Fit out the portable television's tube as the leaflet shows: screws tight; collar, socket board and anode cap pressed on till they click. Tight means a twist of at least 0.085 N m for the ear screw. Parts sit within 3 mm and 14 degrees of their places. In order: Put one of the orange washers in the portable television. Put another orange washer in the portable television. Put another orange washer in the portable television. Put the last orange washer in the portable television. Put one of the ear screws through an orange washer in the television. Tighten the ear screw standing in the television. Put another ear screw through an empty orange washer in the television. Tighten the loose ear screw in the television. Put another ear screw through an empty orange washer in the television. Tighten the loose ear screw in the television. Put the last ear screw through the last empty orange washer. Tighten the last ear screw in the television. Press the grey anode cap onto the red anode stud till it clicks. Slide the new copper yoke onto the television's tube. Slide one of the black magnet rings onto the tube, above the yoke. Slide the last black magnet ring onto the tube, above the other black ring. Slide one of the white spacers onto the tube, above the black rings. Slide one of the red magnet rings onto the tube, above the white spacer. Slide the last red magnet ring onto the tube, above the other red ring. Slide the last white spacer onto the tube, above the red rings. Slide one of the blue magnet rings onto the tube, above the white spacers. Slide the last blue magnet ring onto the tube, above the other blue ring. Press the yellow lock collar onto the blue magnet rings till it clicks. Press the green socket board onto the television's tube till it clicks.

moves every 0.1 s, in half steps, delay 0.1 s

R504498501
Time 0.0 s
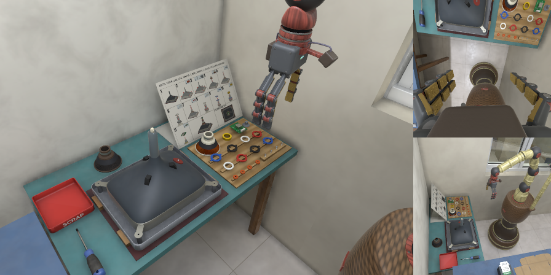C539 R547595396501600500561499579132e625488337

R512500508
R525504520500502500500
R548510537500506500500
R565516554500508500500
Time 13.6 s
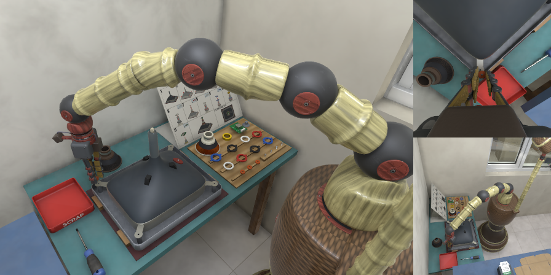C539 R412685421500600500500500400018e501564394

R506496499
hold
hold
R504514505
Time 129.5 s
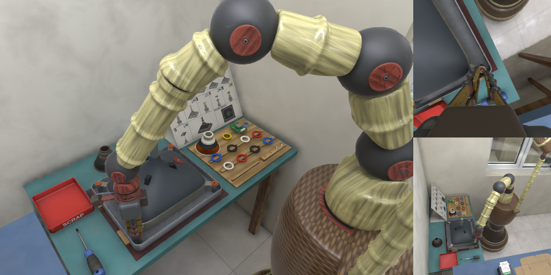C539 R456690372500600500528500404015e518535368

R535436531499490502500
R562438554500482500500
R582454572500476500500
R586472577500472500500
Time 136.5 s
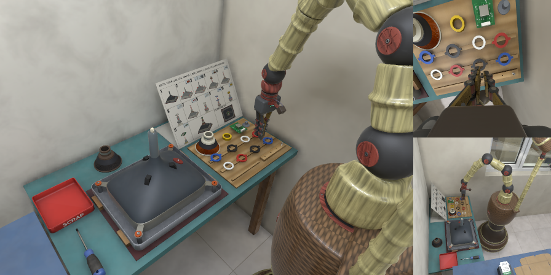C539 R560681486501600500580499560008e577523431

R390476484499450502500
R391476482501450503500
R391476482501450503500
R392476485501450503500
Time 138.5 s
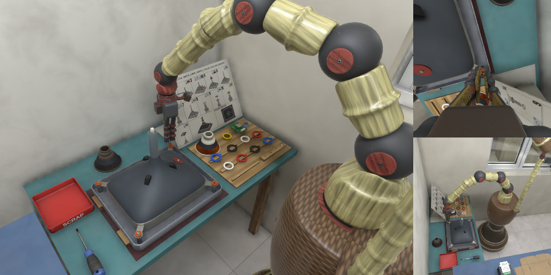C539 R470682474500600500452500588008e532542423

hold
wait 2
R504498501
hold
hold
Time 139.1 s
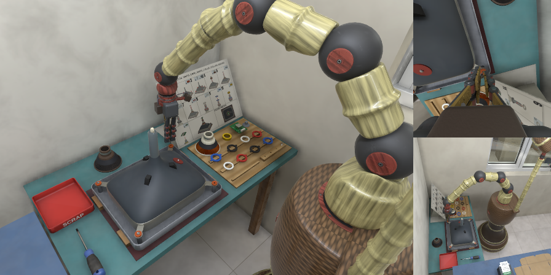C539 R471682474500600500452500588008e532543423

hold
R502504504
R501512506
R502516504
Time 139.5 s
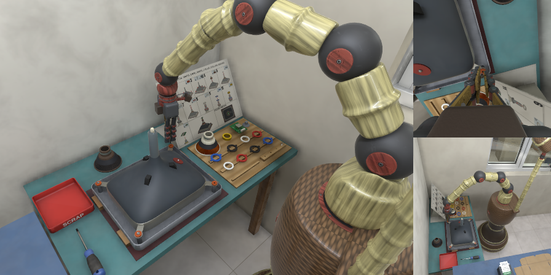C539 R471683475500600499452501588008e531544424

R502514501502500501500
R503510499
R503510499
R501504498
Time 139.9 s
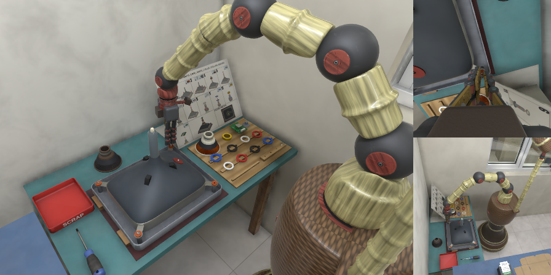C539 R471687475500600500452500588008e530546424

R501502498
R501502498
R501506498
R501504498
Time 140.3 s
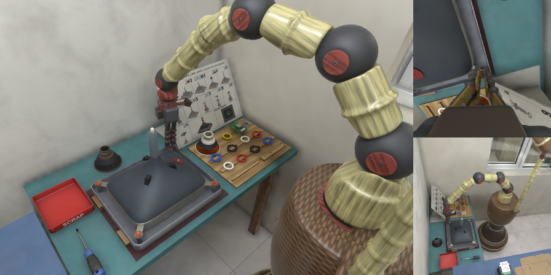C539 R470689475500600500452500588008e530547424

hold
hold
hold
hold
R501502498
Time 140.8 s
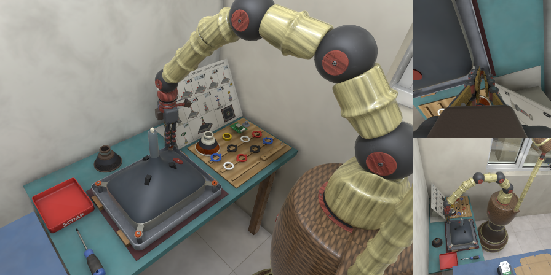C539 R471689475500600500452500588008e530547424

R501506498
R501508498
R501506498
hold
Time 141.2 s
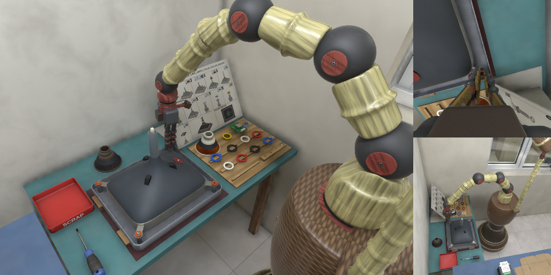C539 R471690475500600500452500588008e529548425

R501502498500508500500
R500502500499546502500
R499502502499588502500
R499502504499610502500
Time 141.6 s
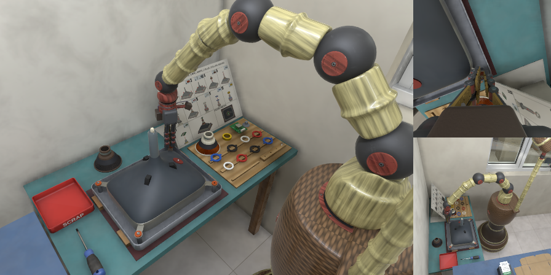C539 R470690475500600500481500598008e529548425

R501502506499616502500
R501502506499618502500
R504502505499618502500
R504502505499616502500
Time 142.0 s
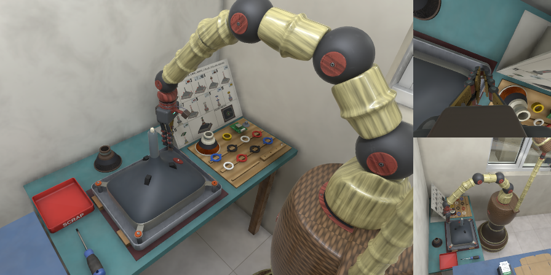C539 R471690476500600500566500575008e529549426

R505502503499616502500
R506502502499618502500
R506502502500618500500
R507502500500618500500
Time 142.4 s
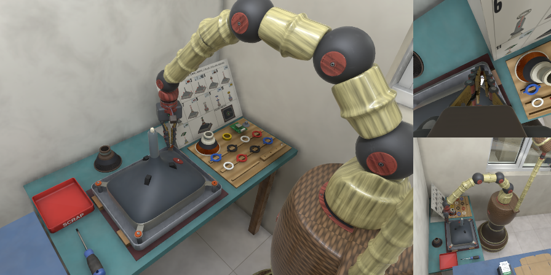C539 R472690477500600500599500513008e530549426

R507502500502618501500
R508502498501618503500
R507502497499618502500
R508502496499618502500
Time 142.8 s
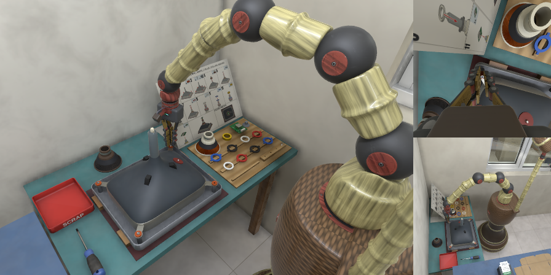C539 R473690477500600500577500436008e531548426

R506502494500618500500
R504502493500618500500
R504502493500616500500
R503502492500616500500
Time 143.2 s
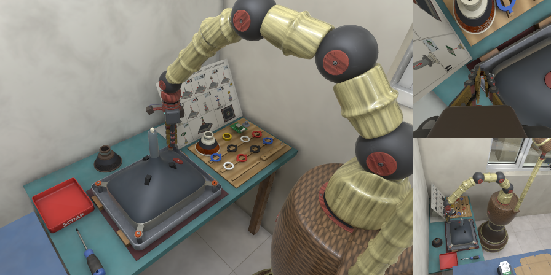C539 R473690475500600500495500400008e531547425

R502502494499610502510
R502502494499572502507
R502502497500530500500
R503502499498506499500
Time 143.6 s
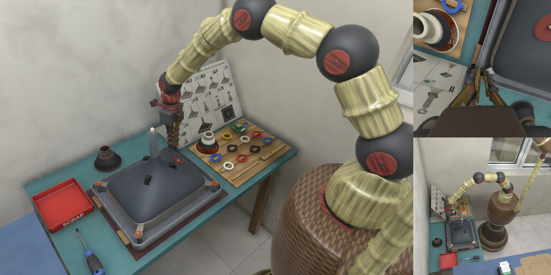C539 R473691475500600500454500411015e531547425

R503496499500494500500
R503496502500452500500
R502496504500406500500
R500496507500380500500
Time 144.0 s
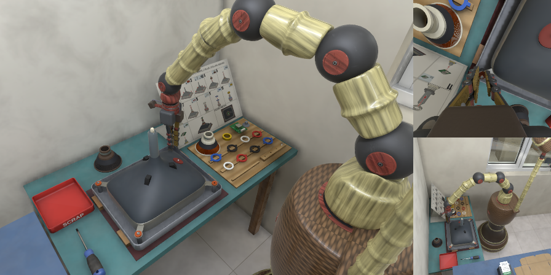C539 R473691475500600500485500401015e531547425

R500496507502376501500
R498496506502374501500
R498496503500374500500
R497496501500376500500
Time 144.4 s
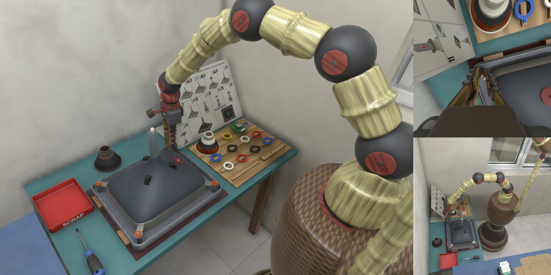C539 R473691476500600500567500426015e530548426

R497496501500376500500
R498496499502376501500
R499496497502374501500
R501496496500374500500
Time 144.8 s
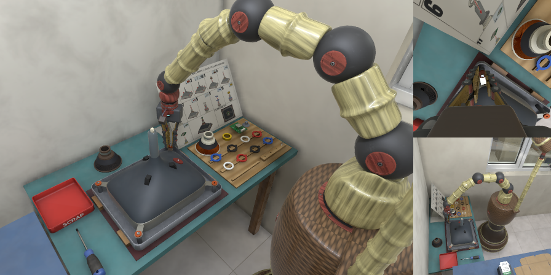C539 R472691476500600500599500516015e530548426

R501496496501376498500
R502496497503376499500
R505498496502376501500
R504496498500374500500
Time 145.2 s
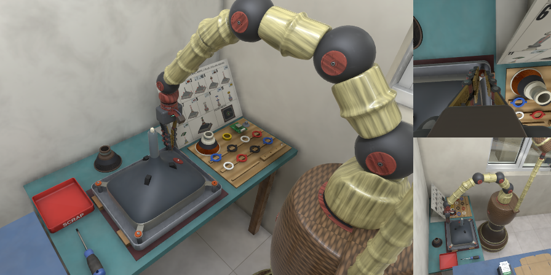C539 R472691475500600500550500587015e530548425

R504496501500374500500
R503496502500376500500
R505496503502376501500
R503496502502376501500
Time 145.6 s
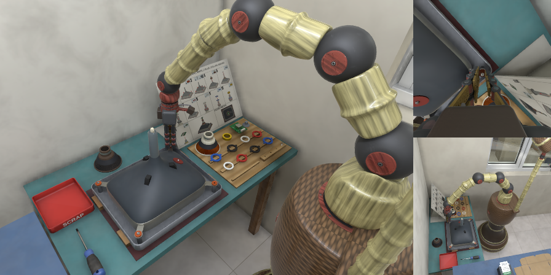C539 R472691476500600500464500593015e530548425

R503496502503376499500
R502498504501376498500
R499496504500374500500
R499496504500374500500
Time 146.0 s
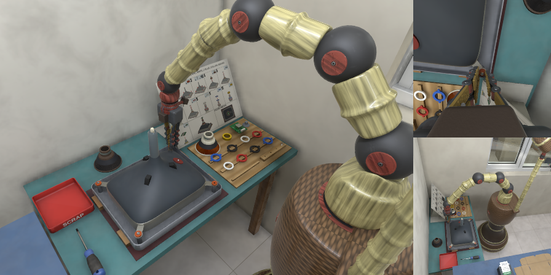C539 R472691476500600500409500542015e530548426

R499496502502376501500
R498496499502376501500
R496494499502384501485
R497494501500424500500
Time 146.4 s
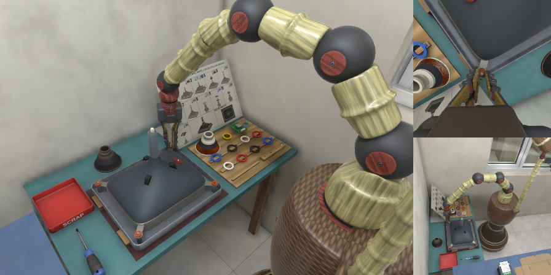C539 R471690477500600500409500458015e530548426

R500496500500468500500
hold
hold
hold
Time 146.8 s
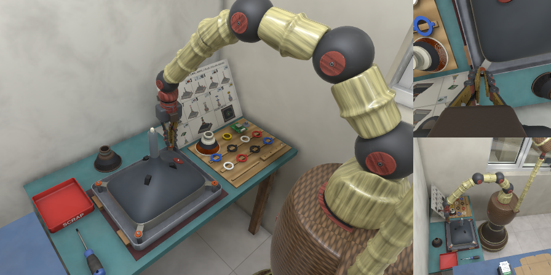C539 R471690477500600500416500446008e530549426

hold
hold
hold
hold
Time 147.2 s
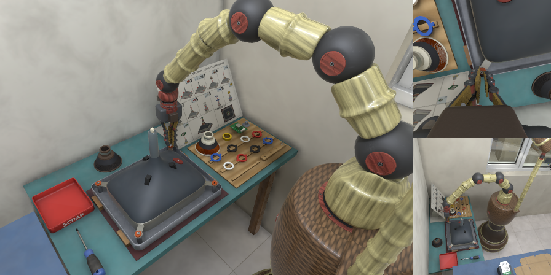C539 R471690477500600500416500446008e530549426

R506496499500550500500
R507496500500600500500
R510496499499624502500
R509496497497626501500
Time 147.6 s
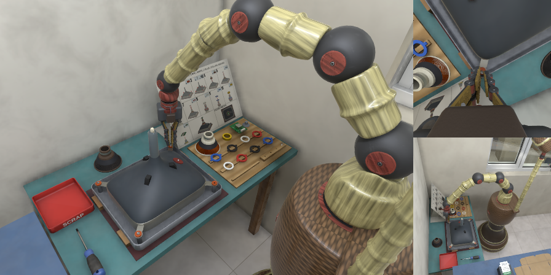C539 R472690477500600501400500497008e530548426

R509496497497626501500
R508496496498624499500
R507496493498624499500
R506496492497624501500
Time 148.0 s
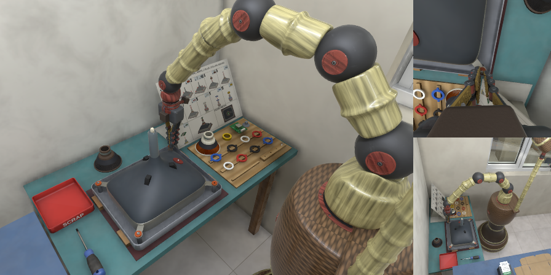C539 R473691476500600501444499583008e531547426

R504496491497626501500
R501496491497626501500
R501496491497624501500
R498496492499624502500
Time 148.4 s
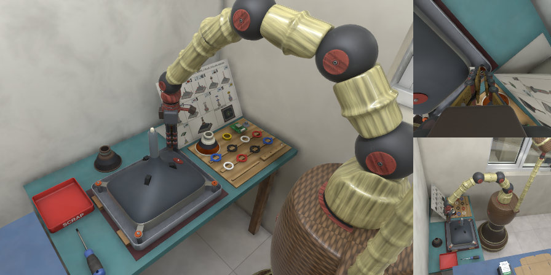C539 R474691475500600500518500598008e531547425

R497496493499624502500
R497496493499626502500
R496496495499626502500
R495496497499624502500
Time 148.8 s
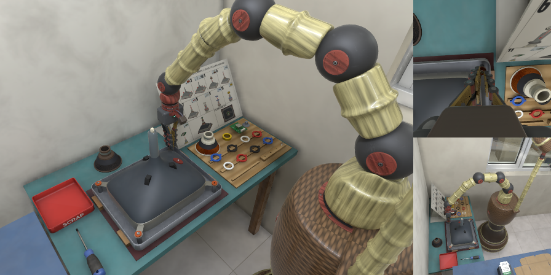C539 R473691474501600501588499548008e530547424

R494496498499624502500
R494496498499624502500
R494496501499624502500
R496496502501624503500
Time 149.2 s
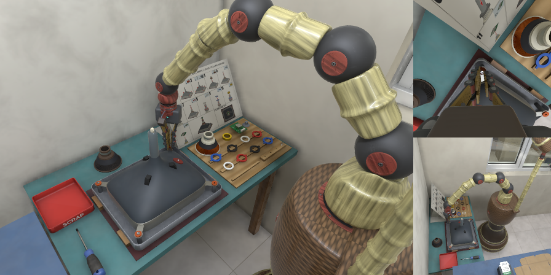C539 R471691474501600500588499453008e529548424

R497496505501626503500
R498496506501626503500
R498496506499626502500
R501496506499624502500
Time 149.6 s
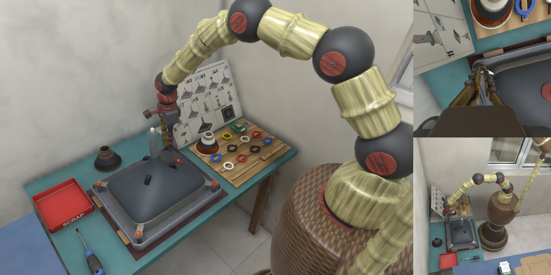C539 R470691475500600500530500405008e529549425

R503496507500624500500
R504496505500616500510
R505496503500576500507
hold
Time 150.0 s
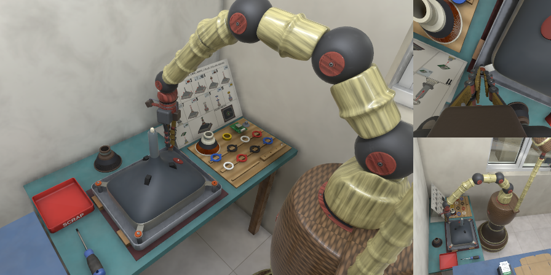C539 R470691476500600500456500410008e529549426

hold
R503496499500500500500
hold
R501496498500492500500
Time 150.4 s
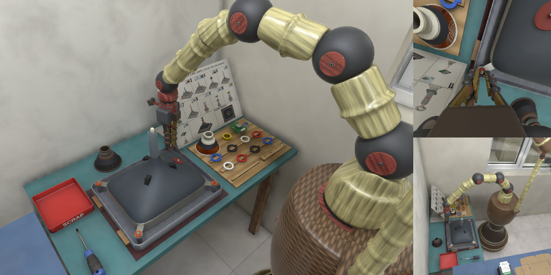C539 R471691476500600500454500411015e529549426

R499496497500450500500
R500494493502406501500
R503496492502380501500
R503496492500376500500
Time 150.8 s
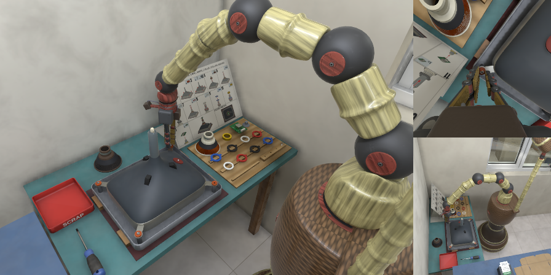C539 R470690475500600500518500402015e529548425

R504496493501376498500
R503496495502376501500
R506496494500374500500
R508496496500374500500
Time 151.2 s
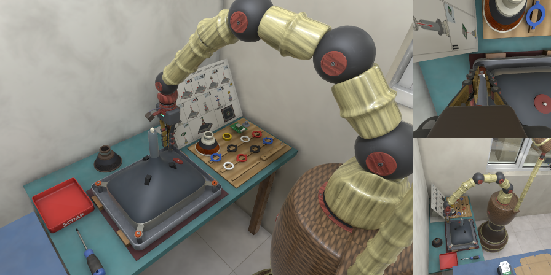C539 R471691474500600500582500443015e530548425

R508496498500376500500
R510496499502376501500
R509496501502376501500
R509496501501374498500
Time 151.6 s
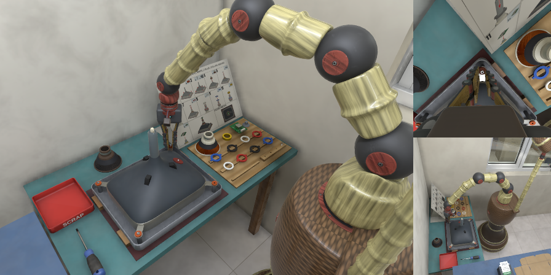C539 R472690474499600500596501527015e530547424

R511498502501374498500
R507498504500376500500
R507496504500376500500
R506496506500376500500
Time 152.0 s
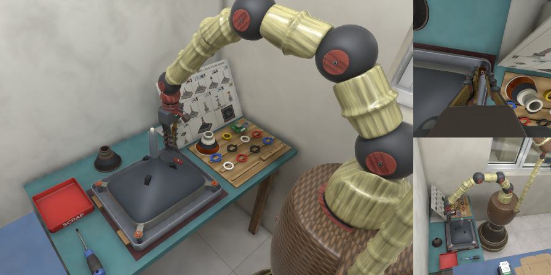C539 R473690475500600500530500596015e531547425

R504496508502376501500
R503498507502376501500
R500496507503374499500
R498496506503374499500
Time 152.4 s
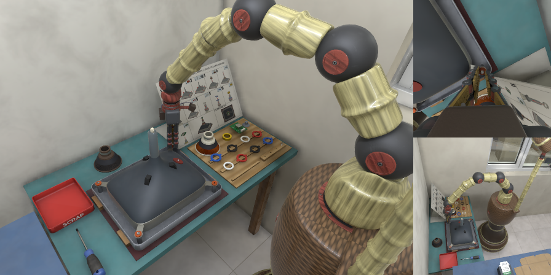C539 R473690476500600500445500583015e531547426

R497496505500376500500
R496496502500376500500
R496496502502376501500
R494496501502374501500
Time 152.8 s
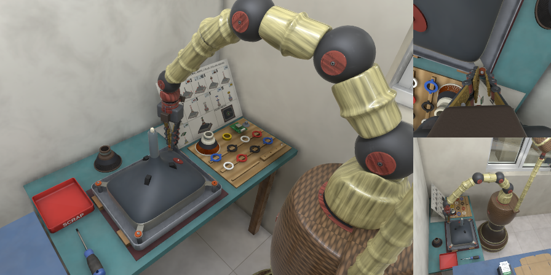C539 R472690477500600500402500521015e530548426

R496498499502374501500
R497498498500384500485
R499498497500426500500
R501496498500470500500
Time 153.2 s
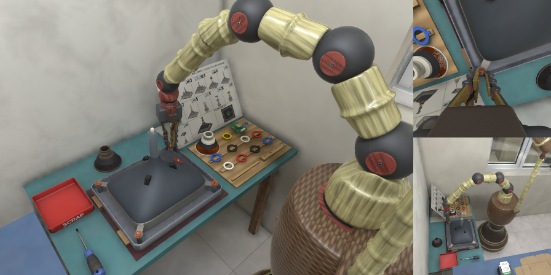C539 R471691477500600500414500448015e530549426

hold
R503498499
hold
hold
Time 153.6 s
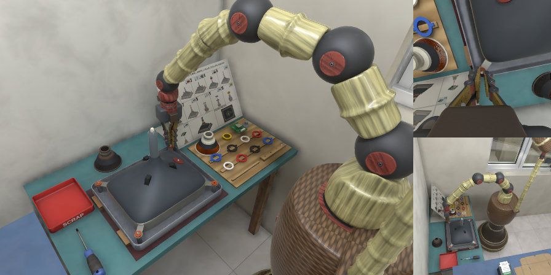C539 R471691477500600500416500446008e530549426

hold
hold
hold
R504498501500548500500
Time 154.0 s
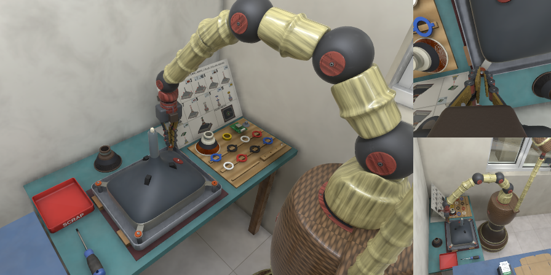C539 R471691477500600500416500446008e530549426

R507498500500598500500
R510498499500624500500
R508498498500624500500
R509498497500624500500
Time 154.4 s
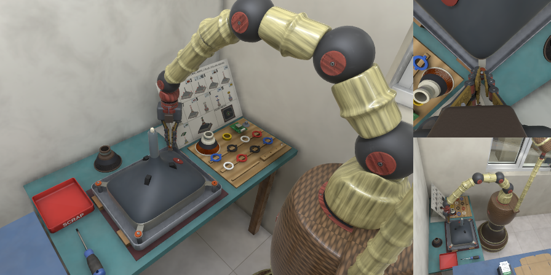C539 R472691477500600500402500520008e530548426

R508498496499624502500
R506498494497624501500
R507498493497624501500
R506498492498626499500
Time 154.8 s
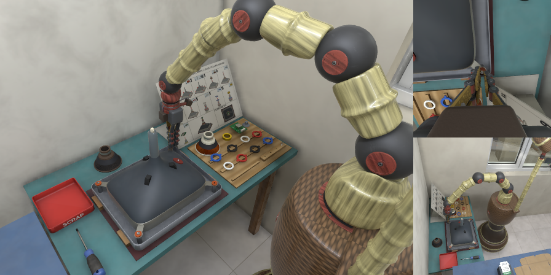C539 R473691476500600500453500588008e531548426

R503498492498626499500
R501498491497624501500
R500498493499624502500
R498498492499626502500
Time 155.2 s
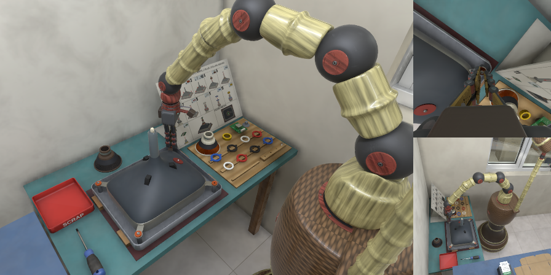C539 R473691475500600501549499587008e531547425

R497498493499626502500
R496498495499624502500
R495498497499624502500
R495498497499624502500
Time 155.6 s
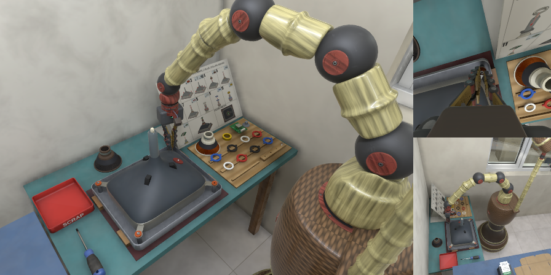C539 R472691474501600501599499517008e530547424

R494498498499624502500
R494496501498624503500
R496496502498626503500
R495496504499626502500
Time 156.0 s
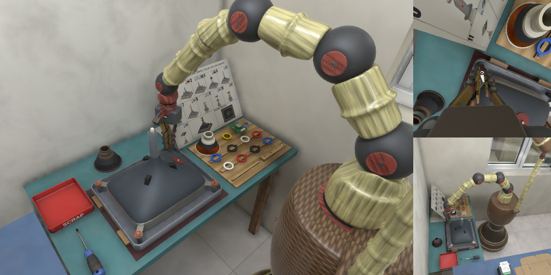C539 R471691474500600500582500443008e529548425

R497498505500624500500
R498498506500624500500
R501498506501626503500
R501498506502626501500
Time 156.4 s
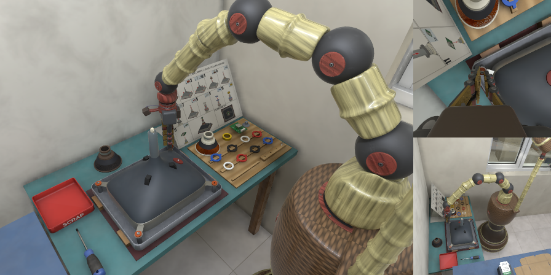C539 R470691475500600500508500400008e529549425

R504498505500616500510
R503496502500574500507
R502496501500530500500
hold
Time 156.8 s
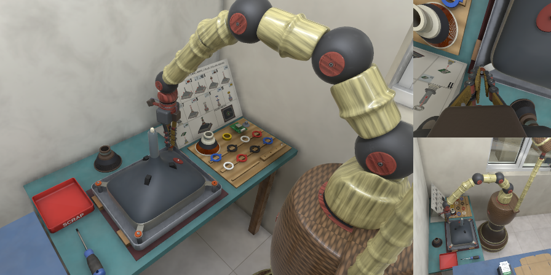C539 R470691476500600500454500411011e529549426

hold
R503498499
R503498499500492500500
R502496497500452500500
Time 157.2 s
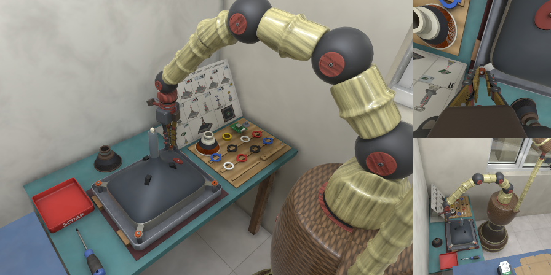C539 R470691476500600500456500410015e529549426

R502496494500406500500
R503496492502380501500
R503496492502374501500
R504496493500374500500
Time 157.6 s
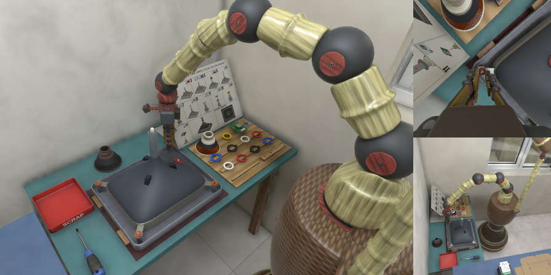C539 R470691475500600500540500408015e529548425

R503496495500376500500
R505496496500376500500
R508496496500376500500
R509496497500376500500
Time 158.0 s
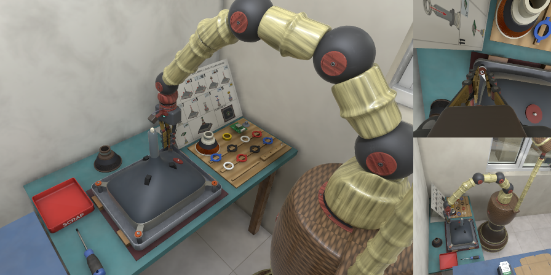C539 R471691474500600500592500462015e530548425

R510496499502374501500
R509496501502374501500
R509496501501376498500
R508498503501376498500
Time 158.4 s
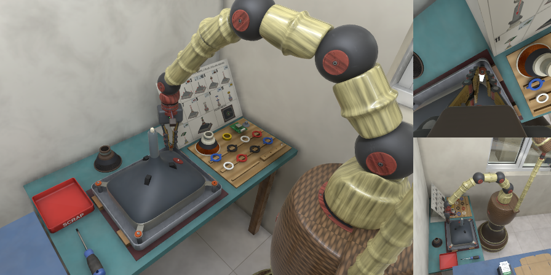C539 R473691474500600500588500547015e530547425

R507498504500376500500
R508498506500376500500
R506496506502374501500
R503496507502374501500
